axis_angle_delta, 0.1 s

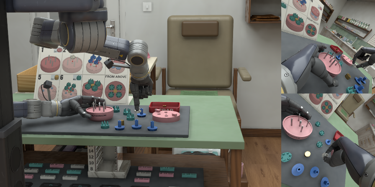R 486 -300 78, 0 0 -100, 100 3 0, 1, tips 16 35 124, 16 59 125, 7 44 65, -10 41 57, -21 40 52. L 539 -138 52, -12 -96 -26, -97 17 -18, 96, tips 15 21 118, 21 -115 119, 4 -115 120, -12 -116 116, -28 -111 97. Base. Camera -1136 -505 485, 97 12 -22, 12 -99 -1

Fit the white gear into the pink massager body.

right position: 1.6 4.3 1.8; rotation: 0.24 0.96 0.18 0.1; gripper: 0.0; thumb: 0.0 0.7 -0.2; index: 0.1 -0.7 -0.2; middle: 0.0 0.0 -0.2; ring: 0.0 0.1 -0.1; little: 0.0 0.0 0.0
left position: 0.0 0.0 0.0; thumb: 0.0 0.0 0.0; index: 0.0 0.0 0.0; middle: 0.0 0.0 0.0; ring: 0.0 0.0 0.0; little: 0.0 -0.1 -0.1
